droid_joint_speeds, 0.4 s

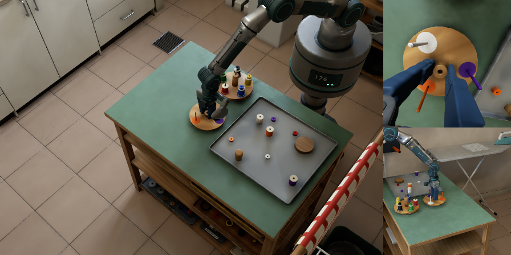R joints 47 59 77 0 44 -18, 480 -478 851, 0 1 -100, 47 88 0, 28. Torso joints 247. Base. Camera 1568 -210 2331, -55 -18 -81, -26 96 -4

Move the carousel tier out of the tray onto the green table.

[0.00, 0.04, -0.01, 0.00, -0.03, 0.00, 0.79, 0.000, 0.000, 0.000, 0.000]
